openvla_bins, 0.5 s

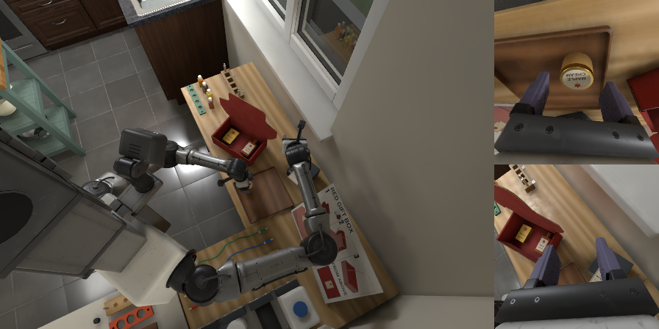R 189 -102 1170, 5 -43 90, 100 2 -4, 54. L -8 89 1341, 20 40 90, -9 -90 42, 75. Base. Camera 1333, -3 -42 -91

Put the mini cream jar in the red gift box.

128 128 128 128 128 128 146 131 140 155 128 129 127 180 128 128 128
